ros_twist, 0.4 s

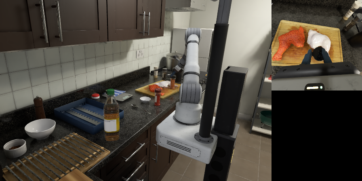R 413 -587 1069, 60 -15 -79, 1 -98 19, 35. Base. Camera -236 997 1498, 52 -79 -33, -83 -56 2

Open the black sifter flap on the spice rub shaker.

twist: {linear: {x: 0.000, y: -0.010, z: 0.012}, angular: {x: 0.65, y: -0.01, z: 0.00}}
gripper: {position: 0.031}
cmd_vel: {linear: {x: 0.000, y: 0.000}, angular: {z: 0.000}}
